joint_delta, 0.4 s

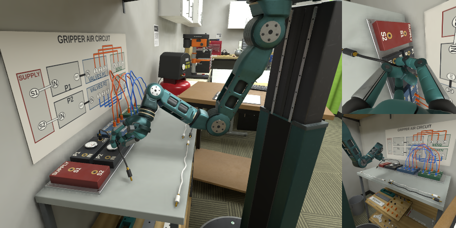R joints 21 16 107 36 -102 42, 583 -101 974, 77 -14 -63, 23 -85 47, 11, tips 0 29 106, -1 0 145, -10 6 150. Torso joints 726. Base. Camera 588 579 1350, -29 -89 -36, -95 31 0

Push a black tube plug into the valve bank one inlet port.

R483458464439566418499t500500500i496498497m514492491 B500500500
